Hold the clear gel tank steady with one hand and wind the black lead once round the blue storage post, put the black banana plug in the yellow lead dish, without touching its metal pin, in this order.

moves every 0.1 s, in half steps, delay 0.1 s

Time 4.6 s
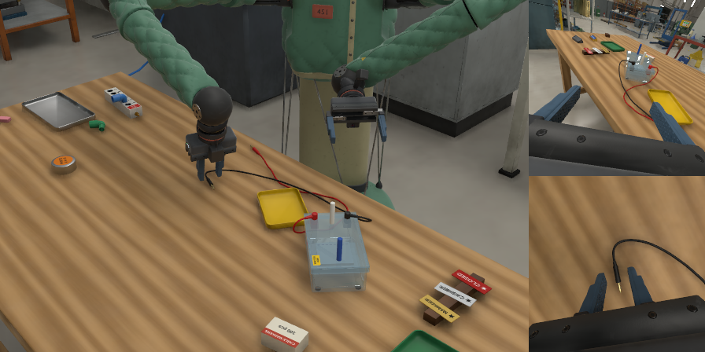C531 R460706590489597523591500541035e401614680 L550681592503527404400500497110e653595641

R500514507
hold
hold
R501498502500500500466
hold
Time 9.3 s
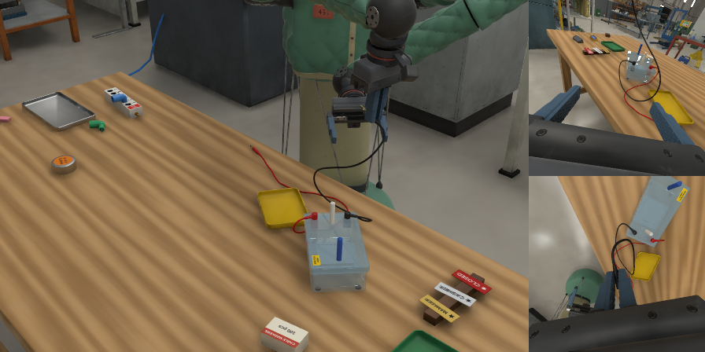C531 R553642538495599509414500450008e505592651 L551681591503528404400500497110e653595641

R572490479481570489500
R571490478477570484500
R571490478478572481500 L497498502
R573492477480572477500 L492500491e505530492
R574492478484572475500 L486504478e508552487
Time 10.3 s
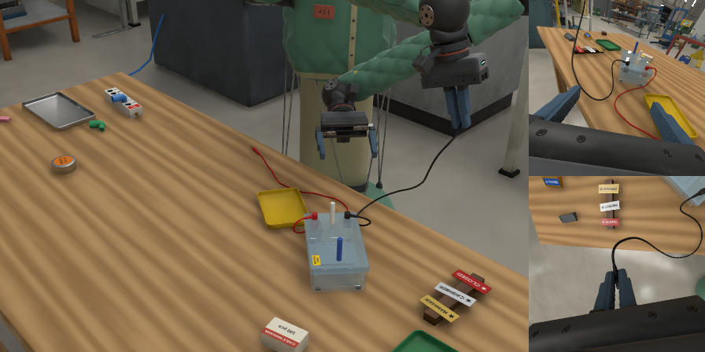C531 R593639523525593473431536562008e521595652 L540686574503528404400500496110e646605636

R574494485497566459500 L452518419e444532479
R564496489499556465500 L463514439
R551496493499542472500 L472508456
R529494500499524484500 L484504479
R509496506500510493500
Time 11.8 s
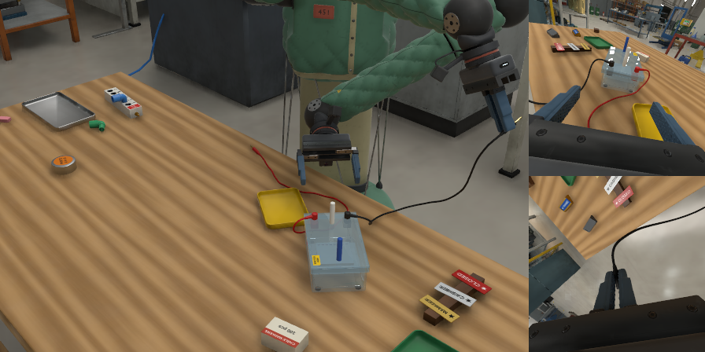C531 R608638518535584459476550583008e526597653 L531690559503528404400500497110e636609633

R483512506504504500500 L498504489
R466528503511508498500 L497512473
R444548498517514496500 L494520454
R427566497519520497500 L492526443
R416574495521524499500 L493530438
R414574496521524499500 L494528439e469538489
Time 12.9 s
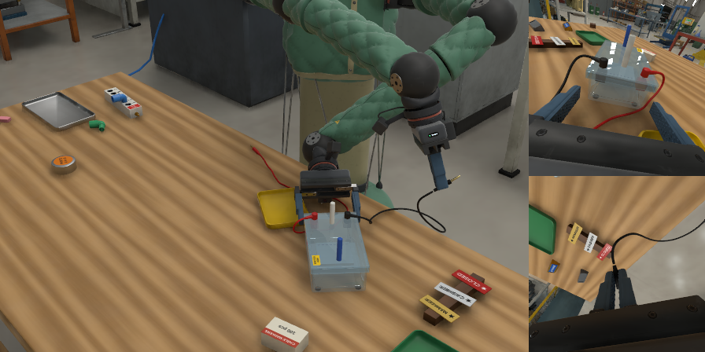C531 R577669513526593473509525596008e512615646 L530701533503528404400500496110e627621629

R420570497508526502500 L499500465500500500480
R437552503506520501500 L500498481
R456532505506514501500
R475516509503508501500
hold
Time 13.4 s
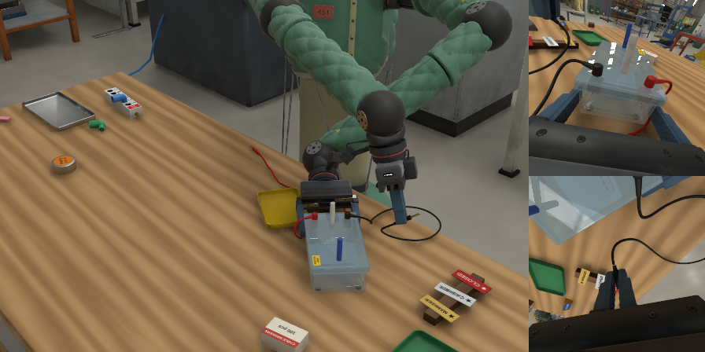C531 R561685510521595477527517595008e508623644 L529702527503528404400500497104e626622629

L499494503
R496496512
hold
R496496512
hold
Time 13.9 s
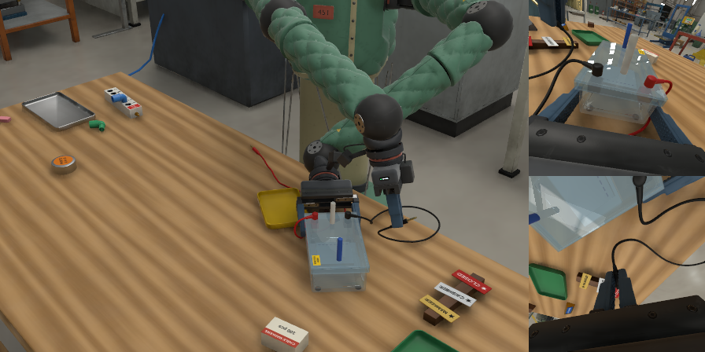C531 R561685510521595476527518595008e507622644 L530702527503528404400500497104e626622629

hold
hold
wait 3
R478500507498508501500
R457504499500518500500
R427508487499530498500
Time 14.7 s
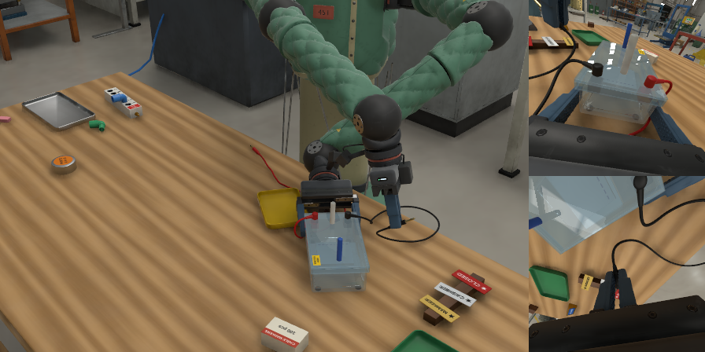C531 R557686509519595475532518593008e505622644 L530702527503528404400500497104e626622629

R409512485499538498500
R391508487499532498500
R384504494500518500500
R379500500501506502500 L499494503
R380496502
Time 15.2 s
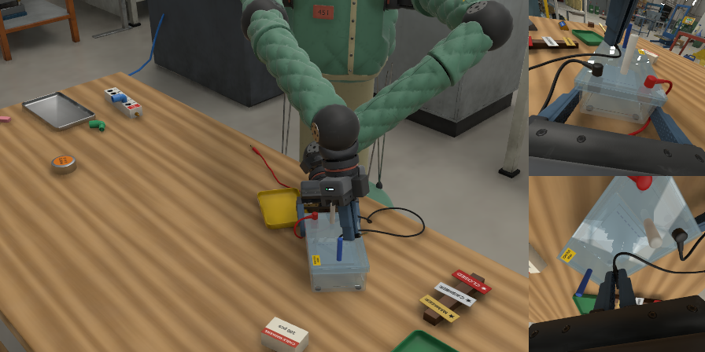C531 R531689504515595472551517584008e492622643 L530702527503528404400500497104e626622629

R389494484491498501500
R409492463477494501500
R451486439458488501500
R489474428447484499500
R534466442450480497500
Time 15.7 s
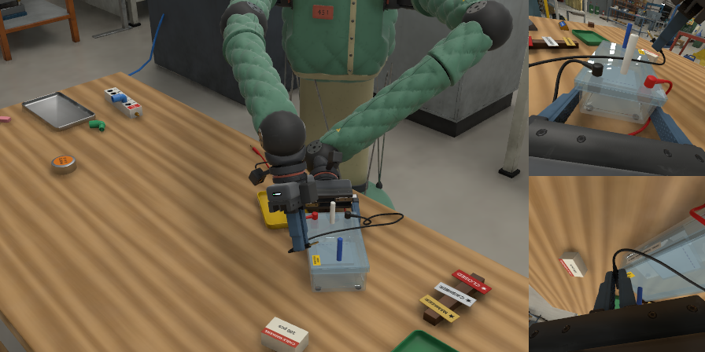C531 R514687490518586451545537581008e483626643 L529702527503528404400500497104e626622629

R556456466461480495500
R575456487472480494500 L501494502
R580466505483484492500
R585480514491490494500
R581490519495494496500 L499496503
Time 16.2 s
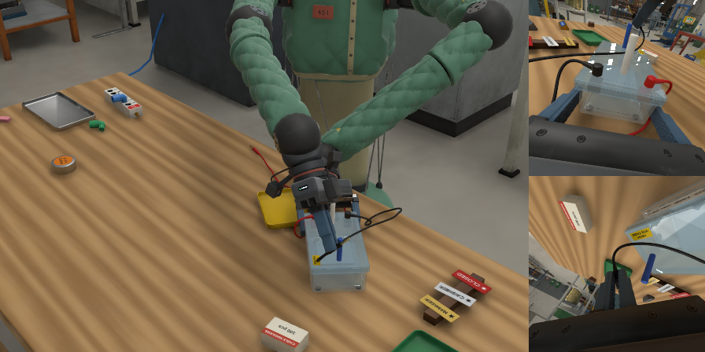C531 R530679483529572438536552577008e487627643 L529702527503529404400500497104e627622629

R581506526497490502500
R571516533497484509500
R562524541500474514500 Le483514496
R553528549503466519500
R530520547501456528500
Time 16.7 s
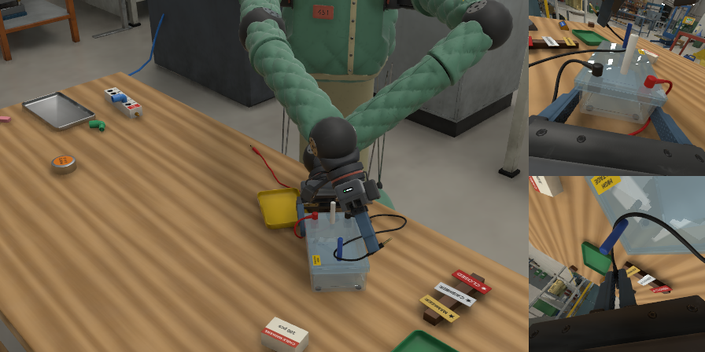C531 R548685489533575443517555582008e494629643 L530702527503528404400500497104e626621629

R515508545498446537500
R505500544495438544500
R499498546492436546500
R496496545492432546500
R489494543492432546500
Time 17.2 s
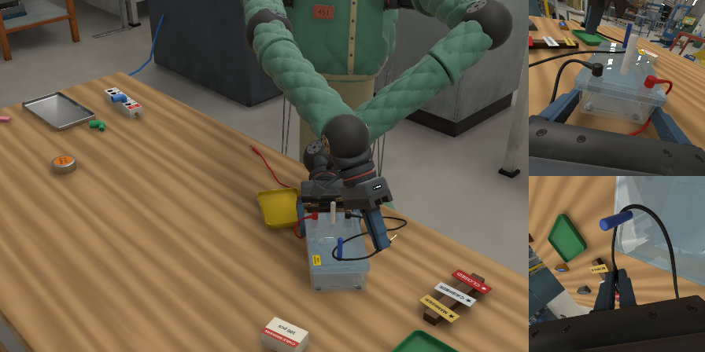C531 R551687496530585457454552571008e497628643 L530702527503528404400500497104e626621629

R491496541493430548500
R483496540492432546500
R473496536495432544500
R459496532497434543500
R451496524497436543500
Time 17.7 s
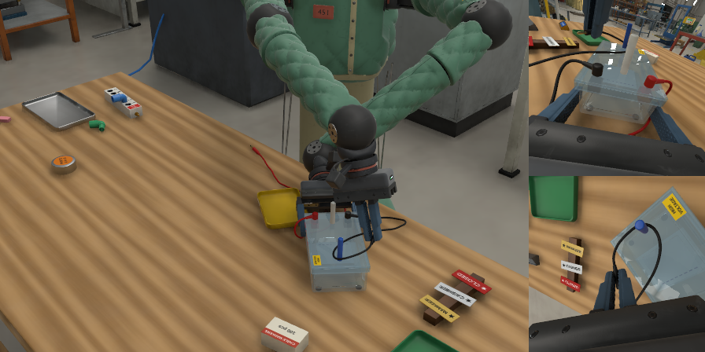C531 R546688502517593467407526525008e499626643 L530702527504528404400500496104e626621629

R440494518495432544500
R437494513494430542500
R434496512495426544500
R432496513498428542500
R433496515503428538500
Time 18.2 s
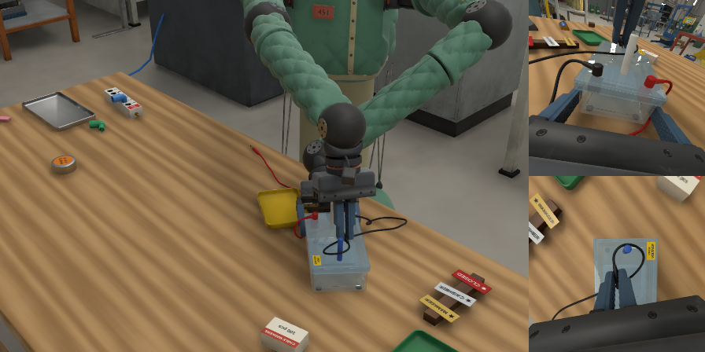C531 R531688503501595470408489463008e496625643 L530702527504528404400500496104e626621629

R432496520507432533500
R427496531514438529500
R418490546521462515500
R416488557527488501500
R428486554526502495500
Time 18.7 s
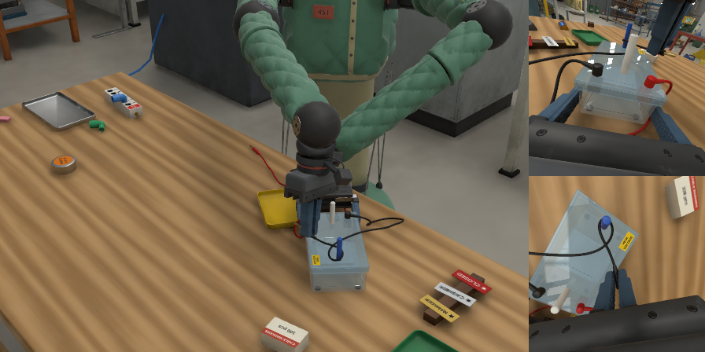C531 R513687508495598482434483427008e487623643 L529702527502528404400500498104e626621629

R448490545518504495500
R474494534
R487494520503502501500 L504494500
hold
hold
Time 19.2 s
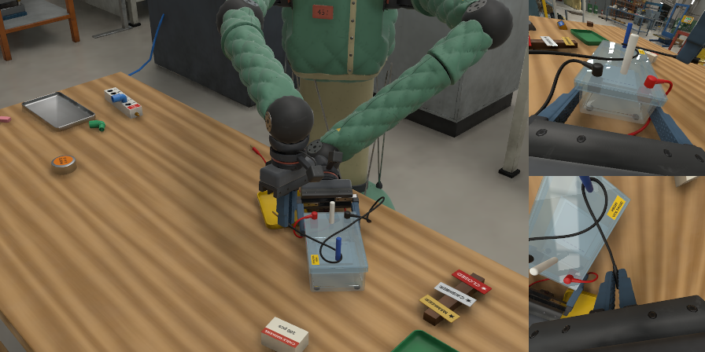C531 R506686513497600491433491427008e482622644 L529702527503529404400500497104e626621629

R499496513
hold
R496496512
hold
hold
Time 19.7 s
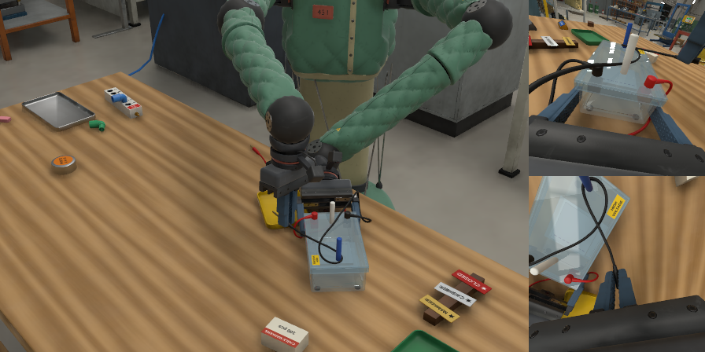C531 R506686513497600491432491427008e481622644 L529702527503529404400500497104e626621629

hold
hold
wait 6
R485492517499498498500e514518500
R468486528497496495500e468492502
R444474539496496493500e422478515
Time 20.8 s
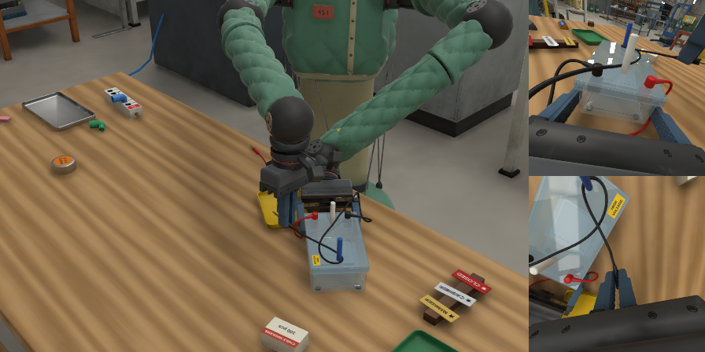C531 R505686514497600491433491426008e474617645 L529702527503529404400500497104e626621629

R431470552496494491500e399480520 L499494503
R423468557497492488500e391484527
R416470562497492488500e392488532
R416472562501494490500e406496535
R414474563502494492500e412498538 L511496495
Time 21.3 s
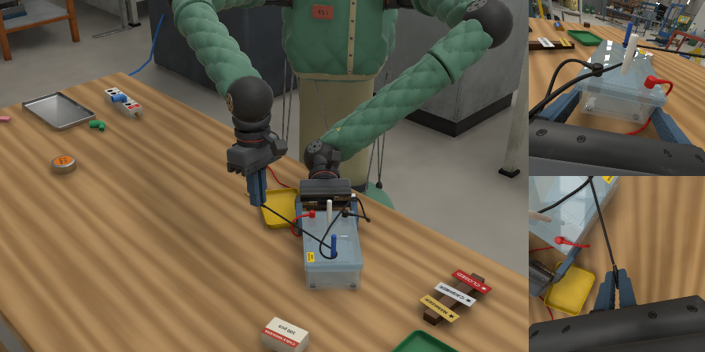C531 R488680527508599486437494422008e441605657 L528702528500528404400501501104e627621629

R418478561503496493500
R419482559
R427486557504502500500 L515498493
R434486552504502500500
R445492543
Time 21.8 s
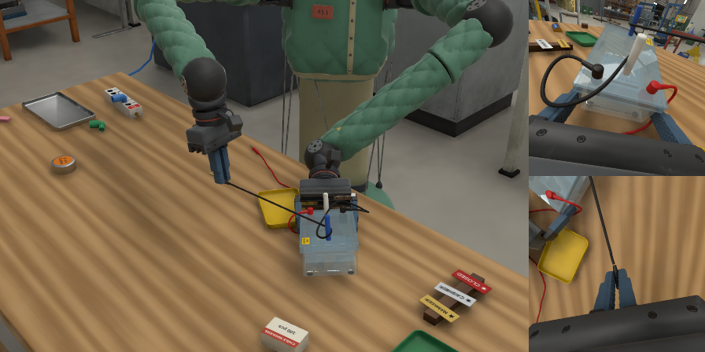C531 R470676541513598487438498421008e420601669 L528701528500527404400502501105e627621629

R455494534504500500500
R474494522
hold
hold
hold
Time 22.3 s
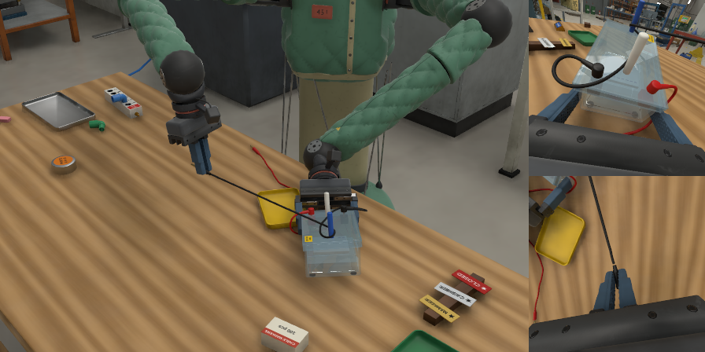C531 R463675546514598489438500421008e415601673 L528702528501528404400501499105e627621629

hold
R501500502501502502500 L506498498
R507504500
R513508499501502502500
R516508499
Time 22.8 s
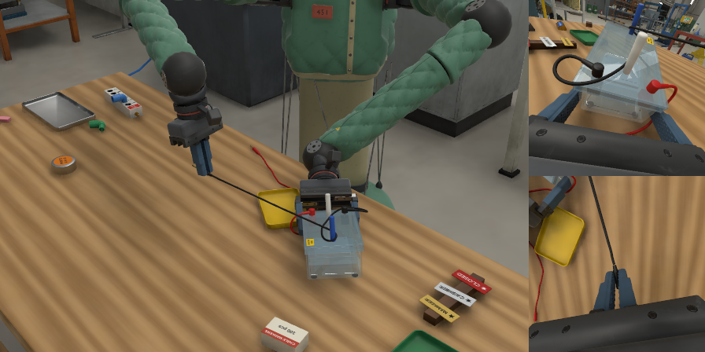C531 R465676545514598490438501422008e416602672 L529702527502528404400500498104e626621629

R516508499500504500500
R516508502
R516508502
R518508502499502503500e527514480
R518508502498504501500e526514478
